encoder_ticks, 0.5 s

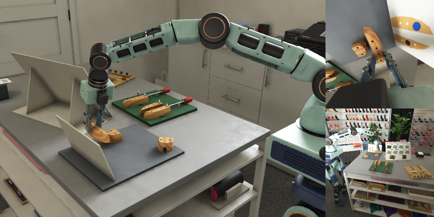R joints -29 67 28 47 -43 61 -118, 635 434 89, 31 -1 -95, 8 100 2, 30. Torso joints 429. Base. Camera -363 962 638, 70 -59 -40, -65 -76 1
1714,2808,2370,2578,1554,2746,703,30,429,0,0,2048

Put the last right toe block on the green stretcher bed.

1826,2765,2330,2614,1636,2803,954,21,429,0,0,2048
